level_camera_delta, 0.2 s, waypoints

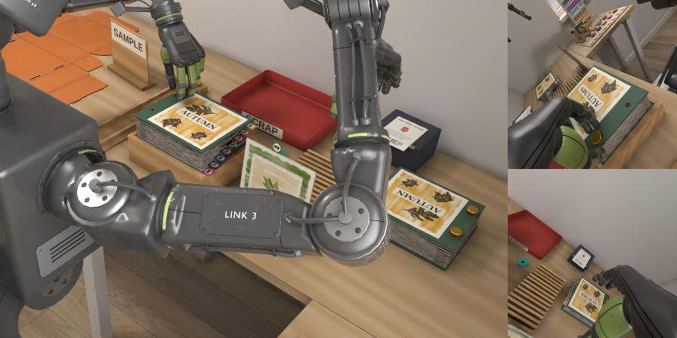R 202 528 881, -1 100 1, 60 0 80, 96, tips 15 -12 123, 21 106 124, 4 106 125, -13 107 122, -28 104 102. L -114 718 1184, 1 100 0, -59 0 80, 28, tips 15 -25 124, 24 -68 125, 6 -68 125, -10 -40 66, -21 -39 60. Base. Camera 1632, 4 62 79, 100 -7 0

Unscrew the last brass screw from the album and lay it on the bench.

R500500499500500501500t500500500 L501500499500550500501t501500500i500500500m500500500r500500500l500500499 B500500500
